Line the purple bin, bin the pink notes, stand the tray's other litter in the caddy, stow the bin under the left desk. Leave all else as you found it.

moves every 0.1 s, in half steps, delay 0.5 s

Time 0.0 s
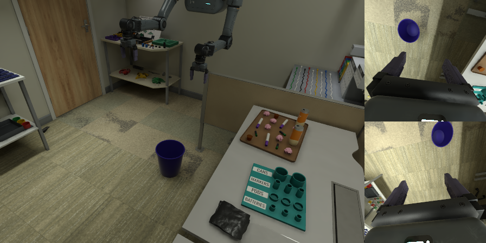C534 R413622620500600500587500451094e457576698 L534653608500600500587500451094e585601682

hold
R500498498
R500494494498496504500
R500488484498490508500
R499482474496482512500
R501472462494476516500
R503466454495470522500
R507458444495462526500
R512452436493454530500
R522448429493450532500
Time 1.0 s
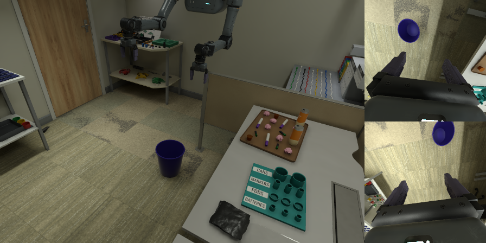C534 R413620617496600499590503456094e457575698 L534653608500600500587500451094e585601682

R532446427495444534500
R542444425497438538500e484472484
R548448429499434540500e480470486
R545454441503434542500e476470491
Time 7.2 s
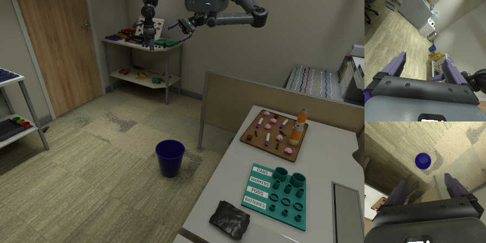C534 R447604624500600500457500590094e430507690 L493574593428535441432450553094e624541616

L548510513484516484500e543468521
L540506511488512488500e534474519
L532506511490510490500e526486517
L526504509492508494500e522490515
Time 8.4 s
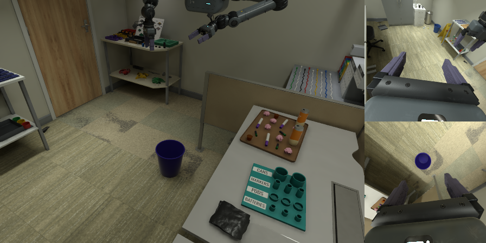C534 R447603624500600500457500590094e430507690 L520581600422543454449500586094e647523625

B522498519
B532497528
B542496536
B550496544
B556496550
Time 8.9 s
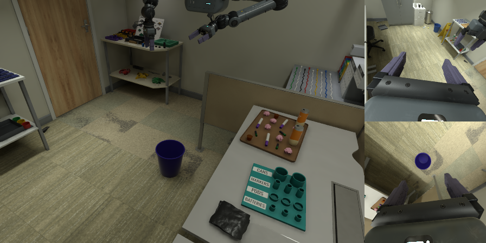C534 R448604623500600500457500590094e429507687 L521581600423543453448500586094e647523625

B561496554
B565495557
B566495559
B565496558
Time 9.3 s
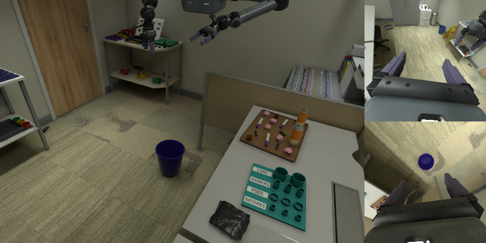C534 R450604601500600500449500586094e425507660 L525581585427543446440500580094e648523621

B562497556
B559496552
B553496547
B546496541
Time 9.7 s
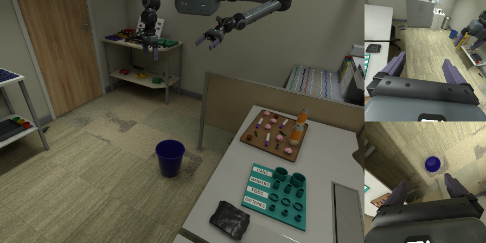C534 R458604563500600500435500576094e424507616 L535581560437543435428500569094e651523616

B537497534
B528498525
B517499515
B507499507
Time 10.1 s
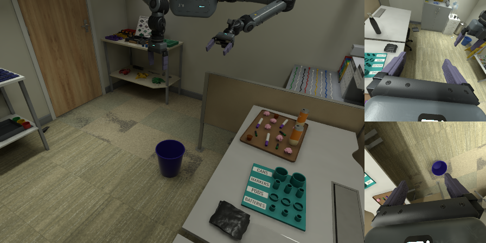C534 R472604531500600500424500565094e429507585 L548581539448543426418500558094e654523613

B505496506
B511491512
B521485522
B530479532
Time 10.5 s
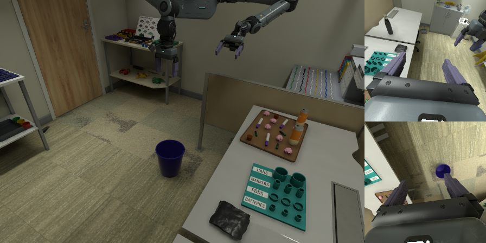C534 R485603509500600500417500556094e437507556 L560581525456543421412500548094e656523611

B538474541
B544470547
B550467553
B553465556
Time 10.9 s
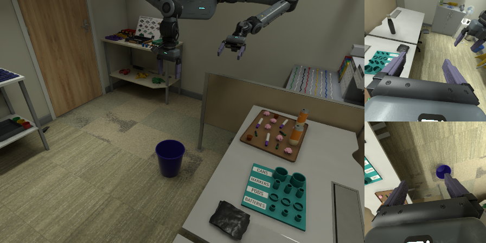C534 R487604505500600500416500554094e437507548 L561581523459543419411500545094e654523611

B555463558
B555463559
B554464558
B551466555
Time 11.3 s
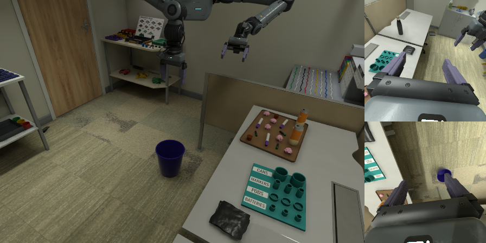C534 R495604484500600500409500543094e440507519 L566581512470543415406500533094e647523612

B547469551
B542472545
B535476538
B528481530
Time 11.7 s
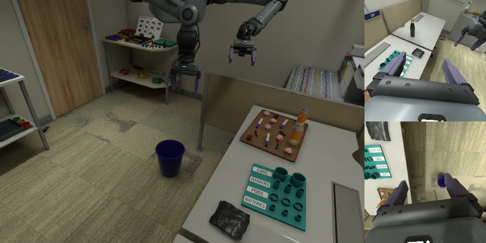C534 R511604458500600500403500526094e450507482 L576581498485543411401500516094e637523611

B519486521
B510492512
B504496505
B503492507
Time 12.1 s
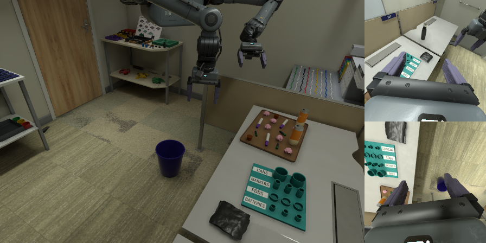C534 R527603438500600500401500511094e463507456 L586581488499543409400500501094e630523609

B507483515
B512472525
B517463533
B520456541
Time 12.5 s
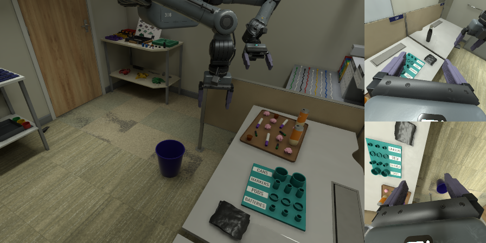C534 R534603432500600500400500505094e468507448 L589581485504543410400500496094e628523608

B523450546
B526445551
B528442554
B528440555
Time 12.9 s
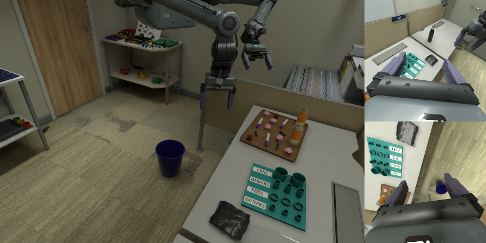C534 R536604427500600500400500500094e469507437 L589581483509543410400500490094e618523608

B528440555
B527442554
B526446551
B524450546
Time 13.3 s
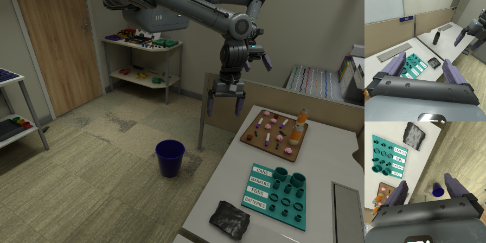C534 R544604414500600500401500485094e477507413 L587581477522543412403500476094e597523605

B521456541
B517463534
B513471527
B508481518
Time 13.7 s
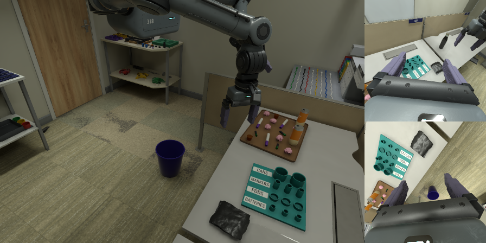C534 R554604401500600500405500469094e488507389 L587581470536543417408500460094e576523598

B504490509
B500495504
B498490508
B497479518
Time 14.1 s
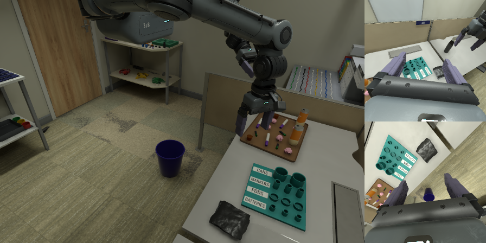C534 R562603393500600500409500459094e496507377 L587581466545543422413500450094e565523593

B497467527
B496458534
B495450541
B495443547
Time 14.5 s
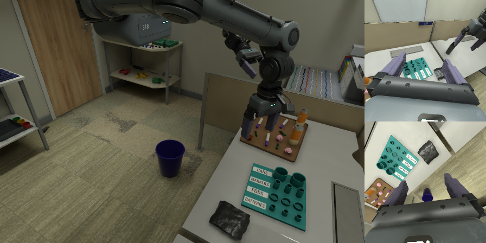C534 R565604392500600500411500455094e499507372 L587581465548543423415500447094e558523590

B495438551
B494435554
B494434555
B495435555
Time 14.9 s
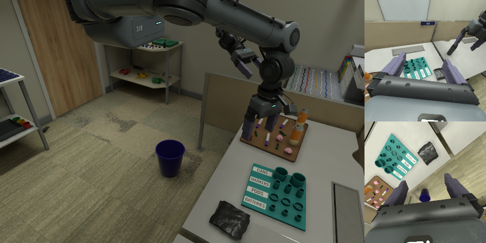C534 R565604389500600500415500448094e502507362 L580581464555543428420500440094e538523585

B495437553
B495441549
B495446545
B495453539
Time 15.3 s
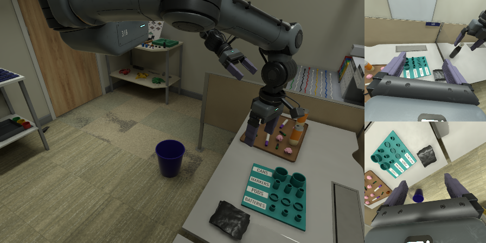C534 R565604383500600500424500435094e507507347 L568581460565543438431500428094e507523573

B496462532
B497472524
B498482515
B499492506
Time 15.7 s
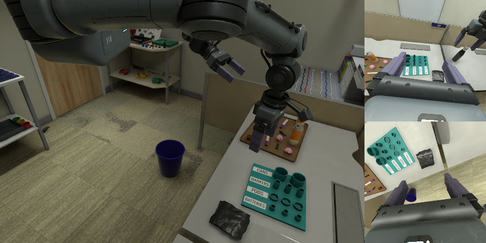C534 R566604378500600500435500424094e514507334 L557581454574543449443500418094e479523557

hold
hold
hold
hold
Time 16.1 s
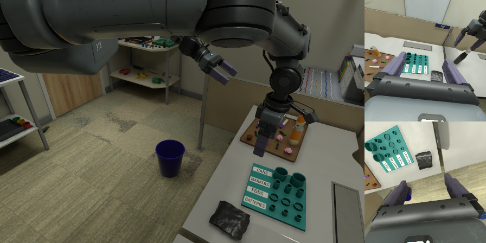C534 R567604375500600500443500418094e518507327 L551581450579543456451500413094e467523548

hold
hold
R500504500 L500504500
R500510500e500510500 L500510500e500510500
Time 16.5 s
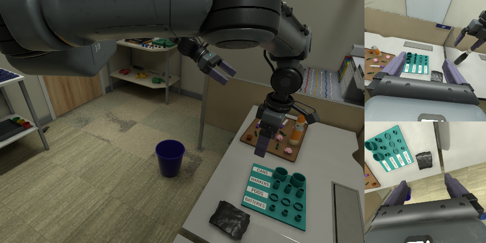C534 R567604376500600500443500418094e518507327 L551581450579543456451500413094e466523547

R500520500e500520500 L500520500e500520500
R500528500e500528500 L500528500e500530500
R500534500e500534500 L500534500e500536500
R500540500e500540500 L500542500e500540500
R500548500e500544500 L500548500e502542498
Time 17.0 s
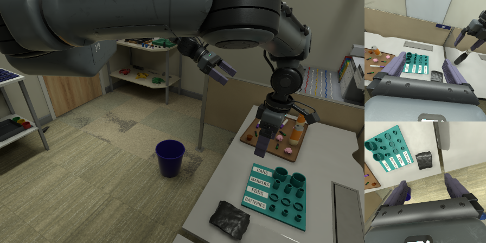C534 R567604375500600500443500418094e518508327 L551581450579543456451500413094e466523547

R500546500e500544500 L500546500e502542498
R500544500e500542500 L500542500e502540500
R500544500e500542500 L500542500e500542500
R500542500e500542500 L500542500e500544500
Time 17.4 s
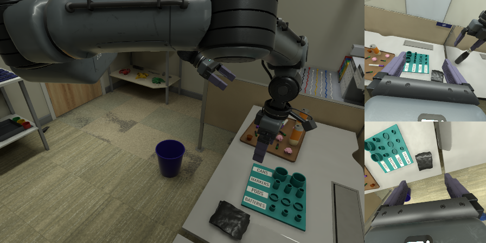C534 R567611375500600500443500418094e518515327 L551588450579543456451500413094e467531547

R500540500e500542500 L500542500e500542500
R500540500e500542500 L500540500e500542500
R500544500e500544500 L500542500e500544500
R500544500e500544500 L500544500e500544500
